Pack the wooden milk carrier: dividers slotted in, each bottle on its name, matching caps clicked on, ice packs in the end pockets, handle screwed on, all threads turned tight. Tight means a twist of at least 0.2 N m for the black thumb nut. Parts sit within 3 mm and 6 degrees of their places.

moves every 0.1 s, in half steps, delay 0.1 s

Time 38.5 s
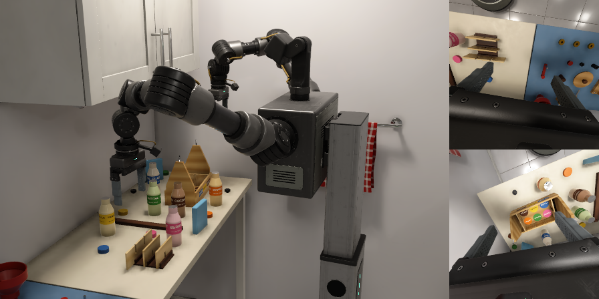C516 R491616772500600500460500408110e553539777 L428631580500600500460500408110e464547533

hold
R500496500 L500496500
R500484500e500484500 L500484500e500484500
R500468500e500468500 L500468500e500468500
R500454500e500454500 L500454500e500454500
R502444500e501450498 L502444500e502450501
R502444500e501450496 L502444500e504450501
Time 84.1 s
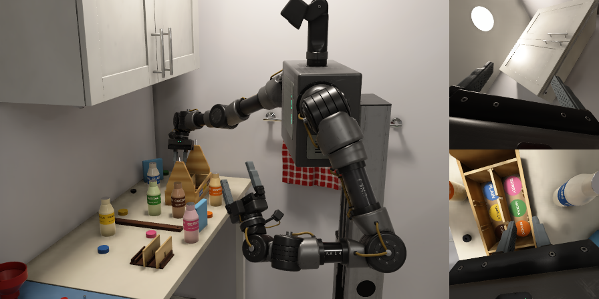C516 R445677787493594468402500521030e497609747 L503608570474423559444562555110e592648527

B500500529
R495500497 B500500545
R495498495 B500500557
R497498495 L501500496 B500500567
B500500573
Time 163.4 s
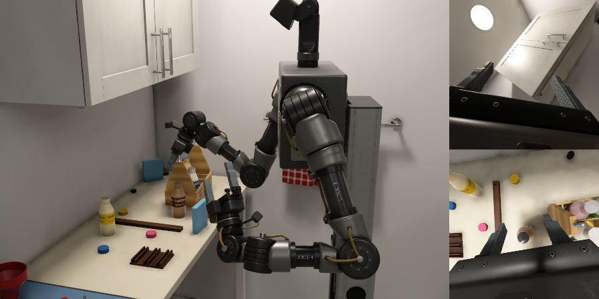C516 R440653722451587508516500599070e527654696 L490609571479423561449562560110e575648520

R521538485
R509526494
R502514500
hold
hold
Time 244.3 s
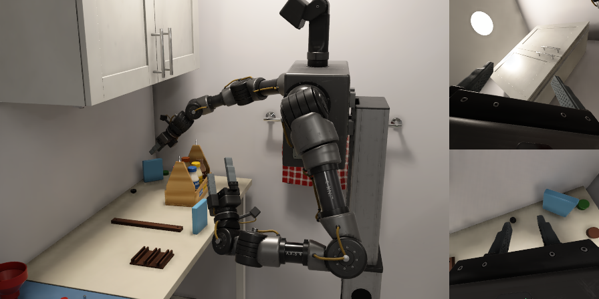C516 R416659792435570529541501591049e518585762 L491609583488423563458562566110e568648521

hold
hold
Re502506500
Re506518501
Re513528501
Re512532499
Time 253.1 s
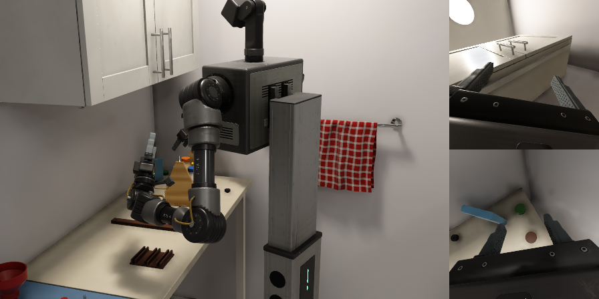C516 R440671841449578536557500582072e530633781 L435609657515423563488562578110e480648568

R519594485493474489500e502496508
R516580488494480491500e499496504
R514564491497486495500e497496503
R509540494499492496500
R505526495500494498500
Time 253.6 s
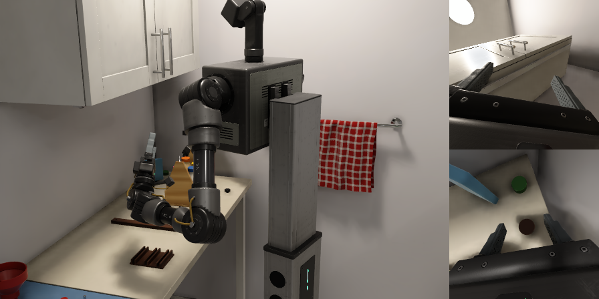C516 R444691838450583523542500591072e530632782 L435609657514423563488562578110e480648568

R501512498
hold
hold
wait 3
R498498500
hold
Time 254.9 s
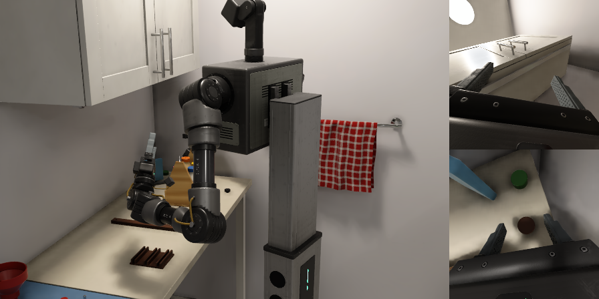C516 R444695837450584522540500592072e530632782 L435609657515423563488562578110e480648568

R500534500
R502536500
R502528500500500500460
R500518500502500500460
R500512500500500500460
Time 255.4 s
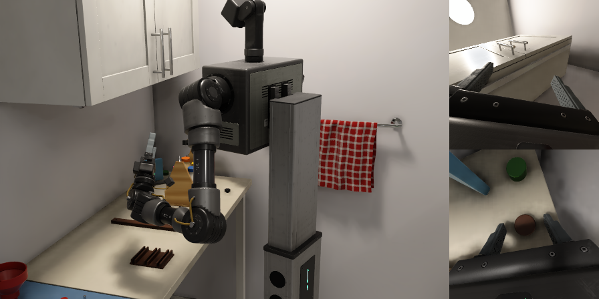C516 R444703837450584521540500592072e527630783 L435609657515423563488562578110e480648568

R500506500500500500460
R500502500500500500460
R500500500500500500461
hold
hold
hold
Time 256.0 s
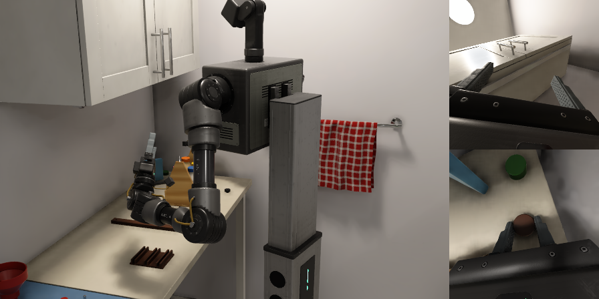C516 R444704837450584521540500592038e526629782 L435609657515423563488562578110e480648568

hold
R500486500
R500468500
R502438500
R501414498
R500394500
R498390500500500502500
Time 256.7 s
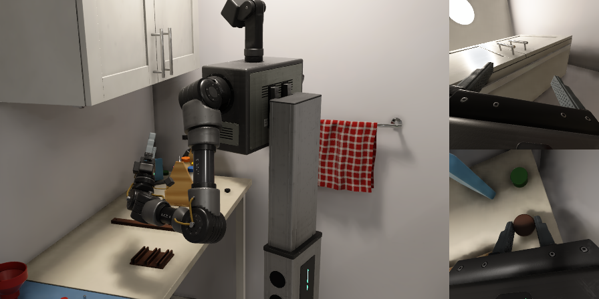C516 R444694837450584522540500592038e530630784 L435609657515423563488562578110e480648568

R499388502505504505500
R498392500510508510500
R496394493516516517500e526520490
R496396482518520523500e530532477
R499402467518524525500e528538469
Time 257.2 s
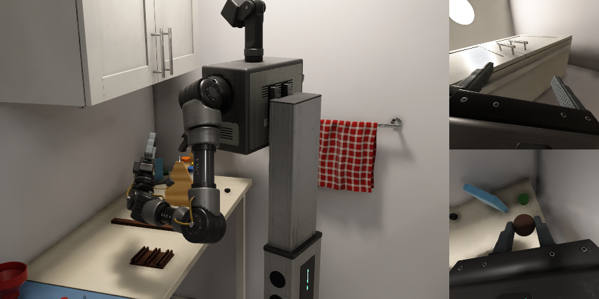C516 R444666837447579530545497589038e535629786 L435609657515423563488562578110e480648568

R500404455516526525500e523538466
R504416437509530522500
R509424422503530522500
R521442411498532517500
R533458404493532512500
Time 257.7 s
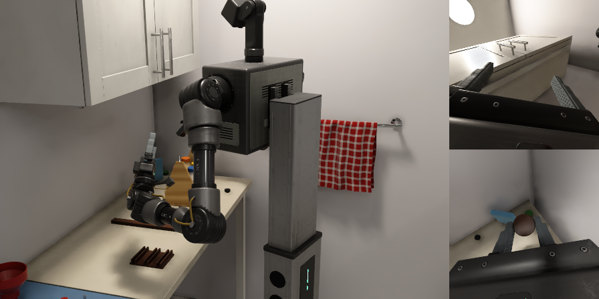C516 R445644825442564551565499576038e540639777 L435609657515423563488562578110e480648568

R547478403487532505500e439564360
R558500403483532498500e445556351
R563526409479532490500
R566546423478530485500
R556566442477528481500
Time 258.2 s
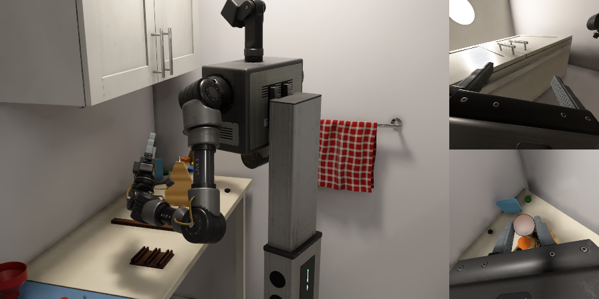C516 R457640801454568558583508555038e529652747 L435609656515423563488561578110e480648568

R543576457479524480500
R529574473481518480500
R517562484486512483500
R508544490489508488500
R505528495494506493500
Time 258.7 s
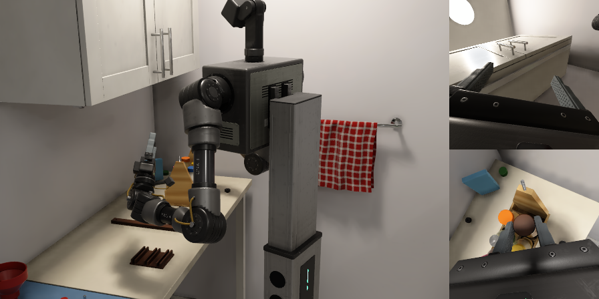C516 R467656791476582552592502538038e532655739 L435609657515423563488562578110e480648568

R502514500
hold
hold
hold
R500506500500500498500
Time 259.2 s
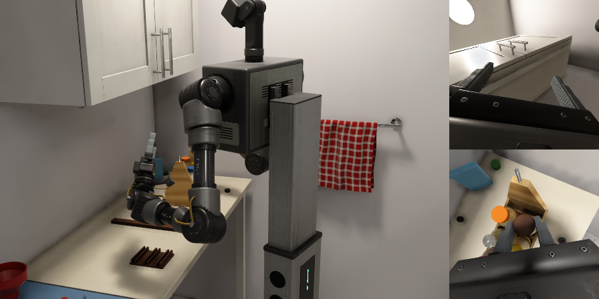C516 R467660791480584551593500536038e533655740 L435609657515423563488562578110e480648568

R500516500
R500526502
R500530502
R500528502
R500522500
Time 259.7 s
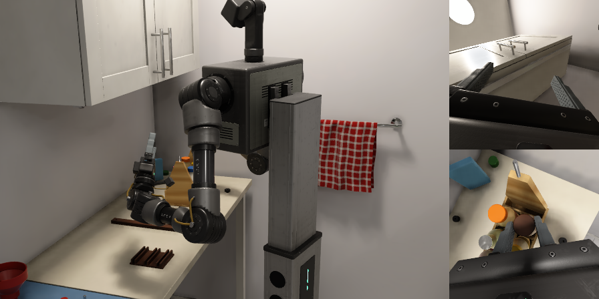C516 R467665791481584551593499536038e536656742 L435609657515423563488562578110e480648568

R500520500
R500518500
R500518500
R502518500
R502520500
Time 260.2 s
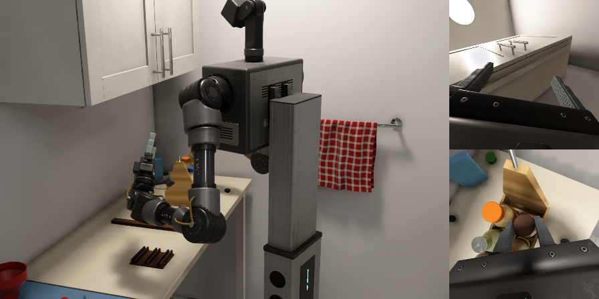C516 R467669791481584551593500536038e539655745 L435609657515423563488562578110e480648568

R500522500
hold
hold
hold
R500510502
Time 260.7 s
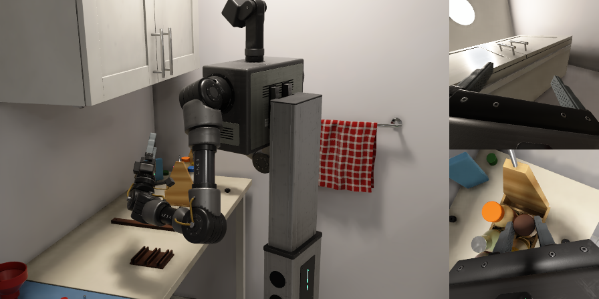C516 R467669791480583552593500536038e541655747 L435609656515423563488561578110e480648568

R500500500
R500486502
R502474500
R500474498
hold
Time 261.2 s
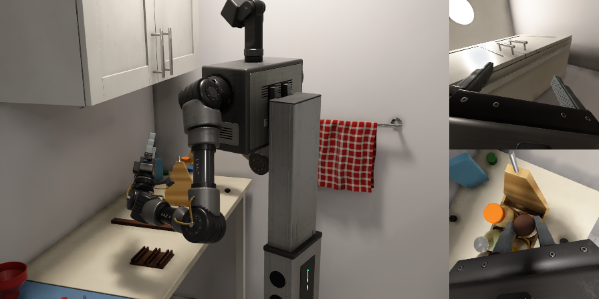C516 R467667791481584550593500536038e537656743 L435609657514423563488562578110e480648568

R500494500
hold
hold
R502502500
R501506498
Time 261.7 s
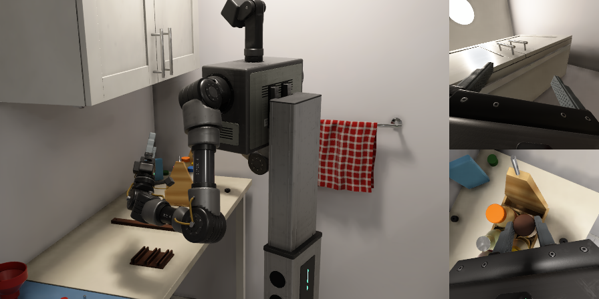C516 R467666791481584550593500536038e536656743 L435609657515423563488562578110e480648568

R501512498
R500516500
R500514500
R500510500500500500511
hold
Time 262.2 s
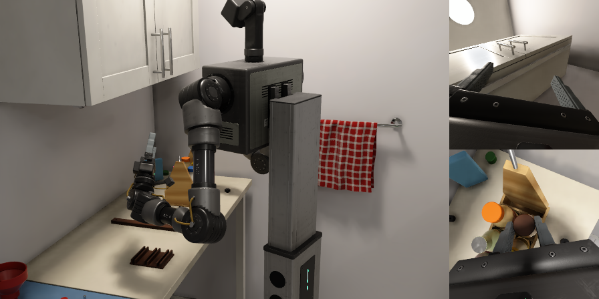C516 R467669791481584550593500536038e539656745 L435609657515423563488562578110e480648568

R502502500
hold
hold
hold
hold
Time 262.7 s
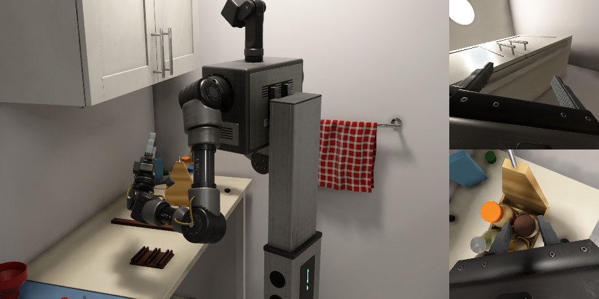C516 R467669791481584551593500536049e540655745 L435609657515423563488562578110e480648568

R500500498
hold
hold
R500492500
R500484502e482500484
R495468503
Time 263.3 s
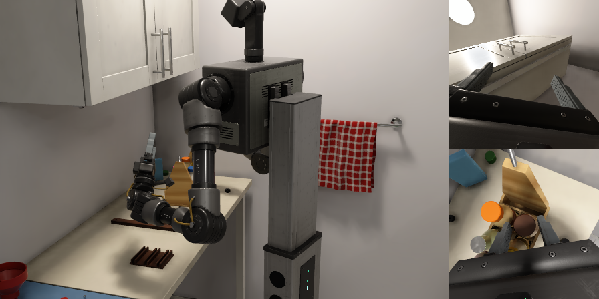C516 R467669791481584550593500536049e539656745 L435609657515423563488562578110e480648568

R489460507500500500523
R482468512
R481486517
R487496513
R496498507
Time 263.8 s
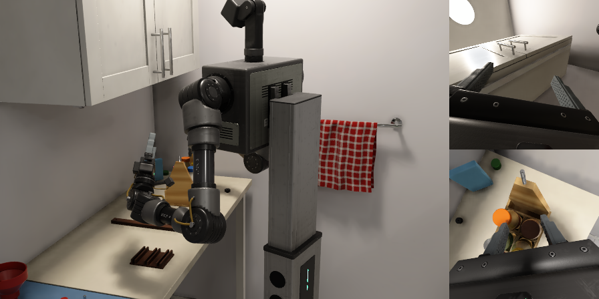C516 R464662793481584550593500536068e531654743 L435609657514423563488562578110e480648568

hold
hold
hold
hold
hold
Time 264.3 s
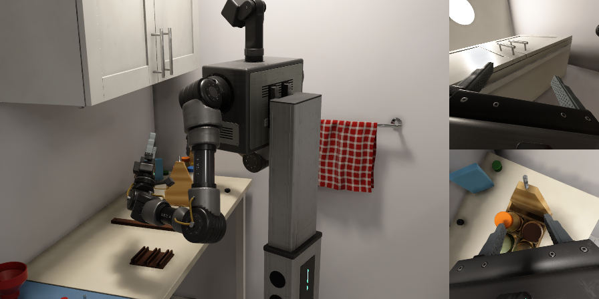C516 R464662794481584550593500536072e531654744 L435609657515423563488562578110e480648568

hold
hold
hold
R500502500
hold
hold
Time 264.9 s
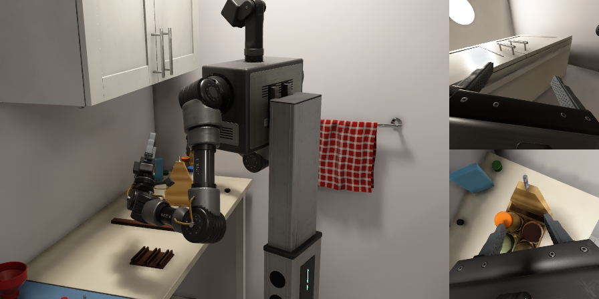C516 R464662794481584550593500536072e531654744 L435609657515423563488562578110e480648568

hold
B500500501
B500500508
B500500522
R500500498 B500500538
R497498497 L499500496 B500500553
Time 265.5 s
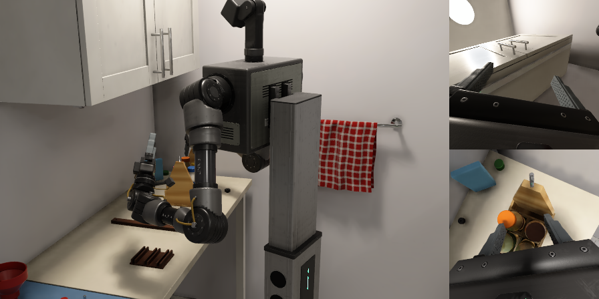C516 R460662793480584550592500538072e529654744 L435609655513423563486562578110e482648567

B500500564
R497498497 B500500572
B500500575
L502500500 B500500576
B500500571
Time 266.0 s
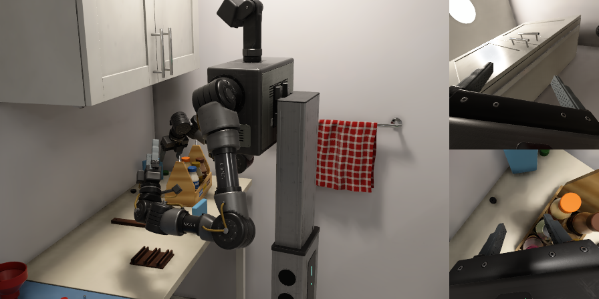C516 R435662775470584545583500556072e509654741 L437609635500423564471562573110e504648558

B500500563
B500500552
B500500538
R501502504 L499500504 B500500523
hold
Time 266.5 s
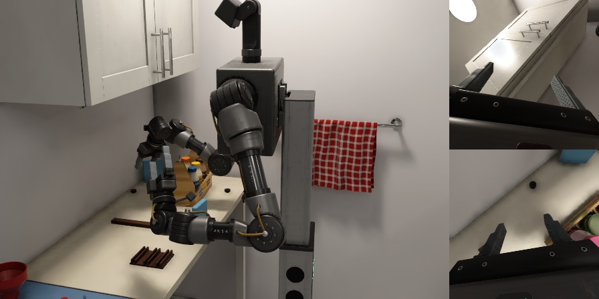C516 R409662749461584537568499574072e492654735 L445609614485423563455562565110e525648555

R503500505
hold
R502500500
hold
hold
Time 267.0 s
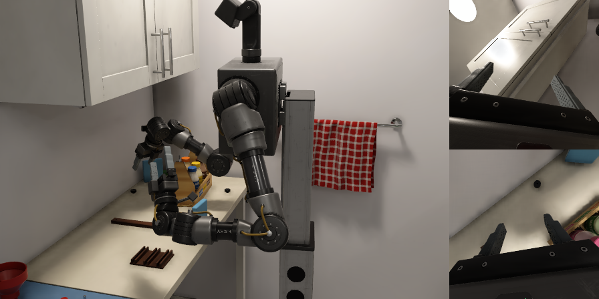C516 R408662748460584536567500575072e491654734 L446609613484423562454562564110e526648555

hold
hold
R500500508500506502500
R500500518499512502500
R499500533497522505500
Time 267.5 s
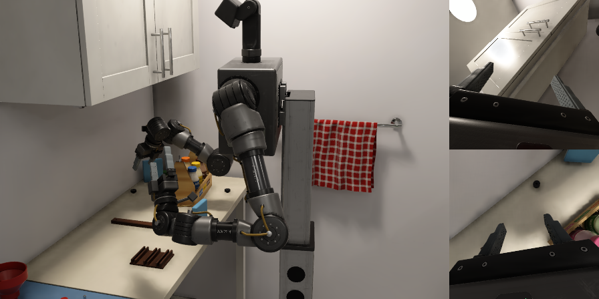C516 R409662749460584537568500573072e492654735 L446609613484423562454562564110e526648555

R498500546496530507500
R498500554494536508500
R500502553492540508500
R500502551492542508500
R501502547492540508500
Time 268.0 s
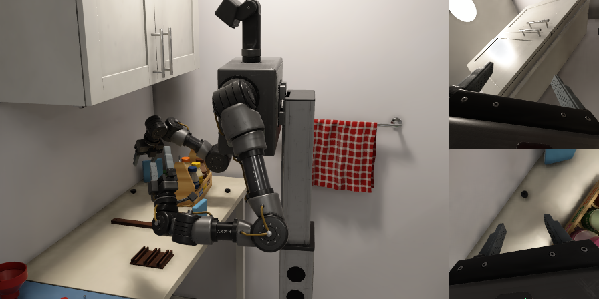C516 R408663760466584542584507554072e490652742 L446609613484423562454562564110e526648555

R501502547492538508500
R503502547490538509500
R500502545488540509500
R500502543488540511500
R502502543488538511500
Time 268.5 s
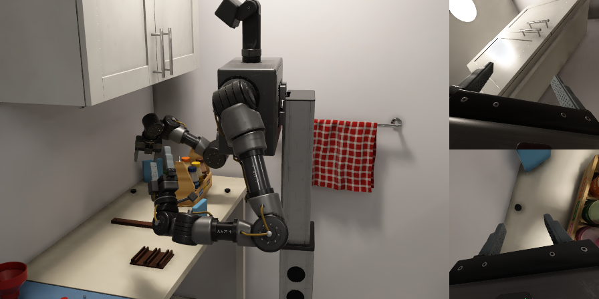C516 R408663772476586545597518517072e488649749 L446609613484423562454562564110e526648555

R503502540486536509500
R501504541486536509500
R500504537486538511500
R501502539486538511500
R500502537484536512500
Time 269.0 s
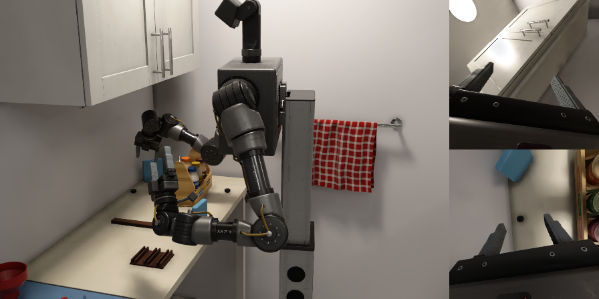C516 R409664782482589541595527483072e486647752 L446609613484423562454562564110e526648555

R500504537484536512500
R502504534485536514500
R502502536485536514500
R502502536485536514500
R500502535485536514500
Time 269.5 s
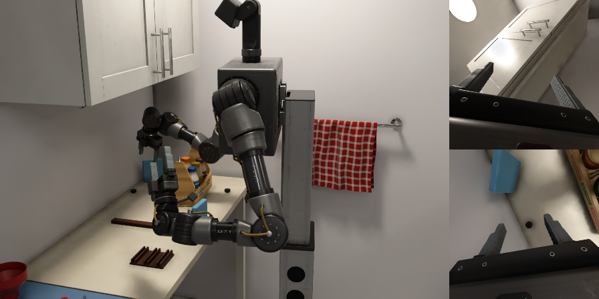C516 R409665792484593534581532451072e484646754 L446609613484423562454562564110e526648555

R500504535485536514500
R502504534485536514500
R502504534485534516500
R502504534485536516500
R502504536485536516500
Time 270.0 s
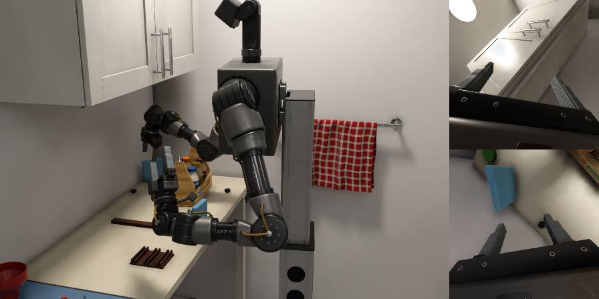C516 R409666799482595527560532427072e483645755 L445609613484423562454562564110e526648555

R500502537485536516500
R502504536487536513500
R502504536487536513500
R502504536487536515500
R502502536487536515500
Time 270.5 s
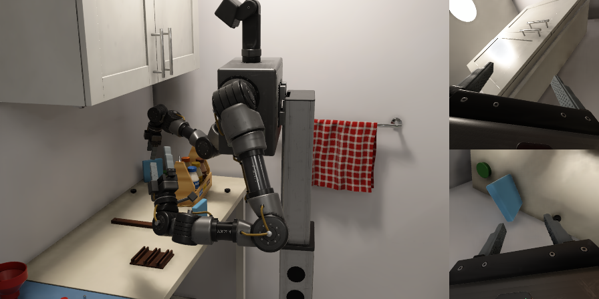C516 R409667809478595521530527409072e481643757 L445609613484423562454562564110e526648555

R502504536489538515500
R505504538489538513500
R505506538491538512500
R505506540491538512500
R507506539491538512500
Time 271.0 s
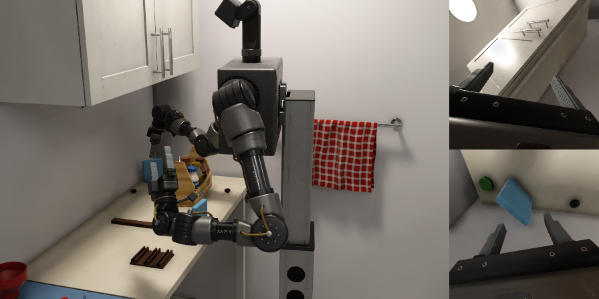C516 R410668819472594519493518402072e480642759 L446609613484423562454562564110e526648555

R507506539491538512500
R507506539492540510500
R508508541492540510500
R510508543492540510500
R510510543494540510500
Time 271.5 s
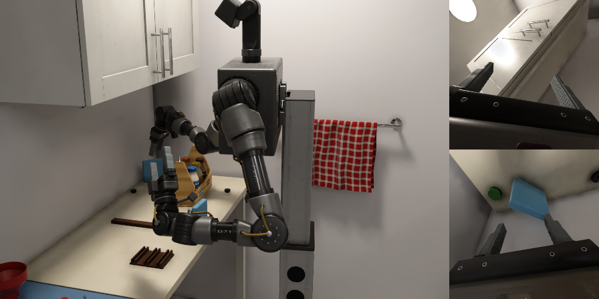C516 R412670829470593522459508409072e480640762 L446609613484423562454562564110e526648555

R512510542496540507500
R514512542495540505500
R514514544495540503500
R516518543495542503500
R516518543496542501500
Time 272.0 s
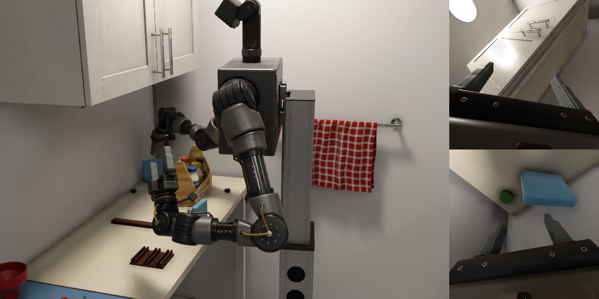C516 R415674840473593527430501429072e480637767 L446609613484423562454562564110e526648555

R518526541496542501500
R518530541498540499500
R514542532497538497500
R512550524497536497500
R506560509499522496500
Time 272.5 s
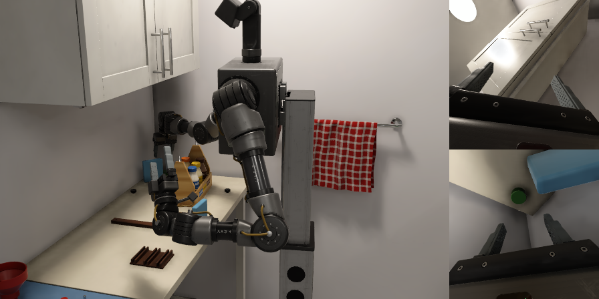C516 R419682849485594531409499458072e478631773 L446609613484423562454562564110e526648555

R504564501500508498500
R501552498
R500532500
R500514500
R500504500
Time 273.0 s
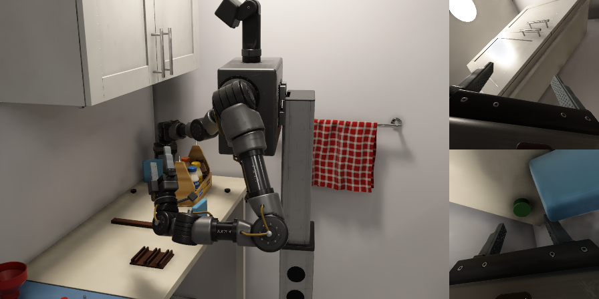C516 R419694850488594532407500464072e475628775 L446609613484423562454562564110e526648555

hold
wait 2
R500514500
R501526498
R501534498
R500534500
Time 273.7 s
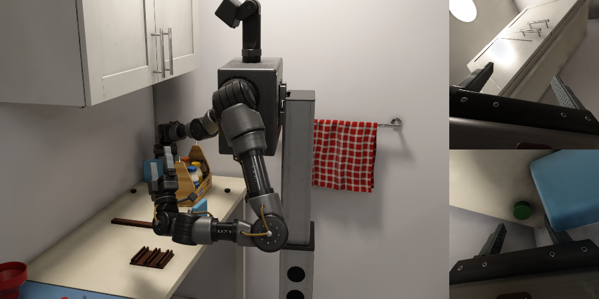C516 R420697850488594532407500463072e474627775 L446609613484423562454562564110e526648555

R500532502
R500528502500500500460
R500518500500500502460
R500512498500500502460
R500506498500500500460
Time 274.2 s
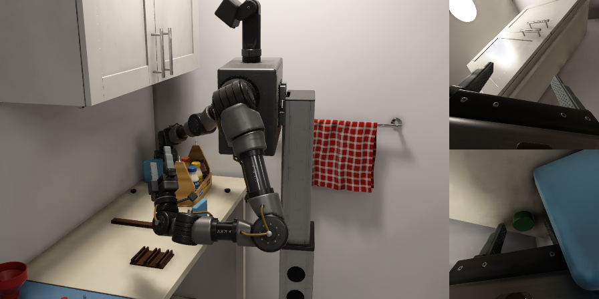C516 R420704850488594532407500464071e472623778 L446609613484423562454562564110e526648555

R500502500500500500460
R500498500500500500461
hold
hold
hold
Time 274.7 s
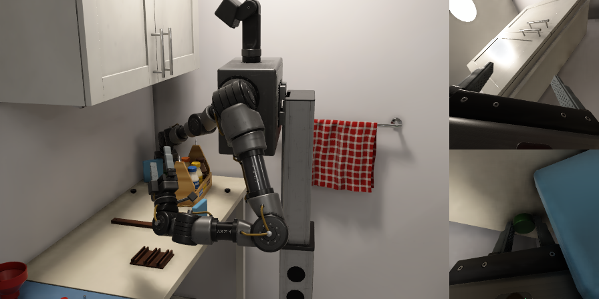C516 R420705850487594532407500464039e472623778 L446609613484423562454562564110e526648555

R500500500
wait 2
R500492500
R500478500
R500450500
R500422498
R497398495502498500500
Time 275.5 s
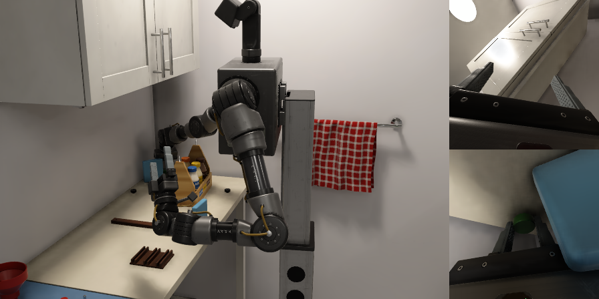C516 R420702850487594532407500463039e474626776 L445609613484423562454562564110e526648555

R493392487
R485394473500496498500
R476402458500494498500
R467416438500492500500
R460432423498494500500
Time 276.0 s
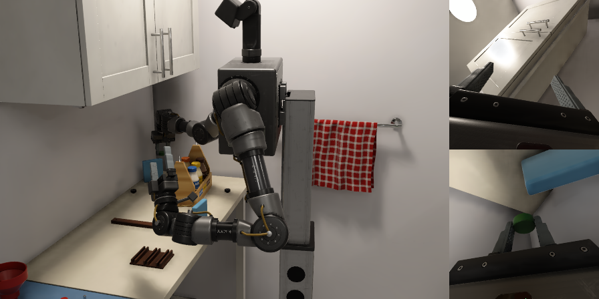C516 R417675845487594532408500461039e477631773 L446609613484423562454562564110e526648555

R457450411498494500500
R459464411500494498500
R467478419
R475486436498496500500
R484492457498498500500
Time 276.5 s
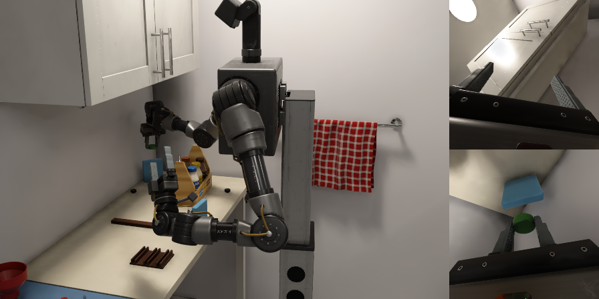C516 R407663825485594532410500456039e478633771 L445609613484423562454562564110e526648555

R489496472
hold
R497500495
R500500500
hold
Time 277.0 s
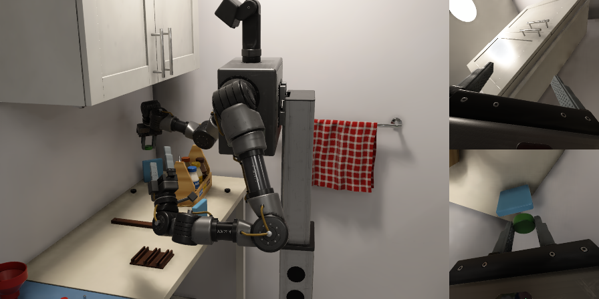C516 R405662818485594531410500456039e477634769 L446609613484423562454562564110e526648555

hold
B497500501
B489500503
B476500506
B463500509
B451499513
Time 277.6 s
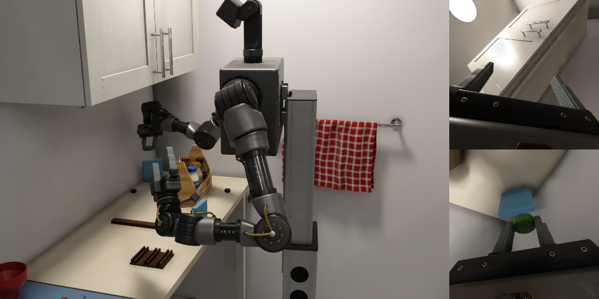C516 R407663817485594530411500455039e481634768 L449609612484424562454562564110e531648554

R510492498 B443499515
B437499516
B433499516
B432499518
B434499517
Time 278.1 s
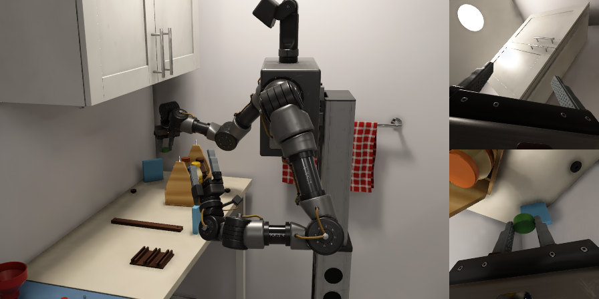C516 R429662805483594530413500450039e504634761 L481609603481423561450562561110e565648550

B438499515
B446499513
B455500511
B467500508
B479500505
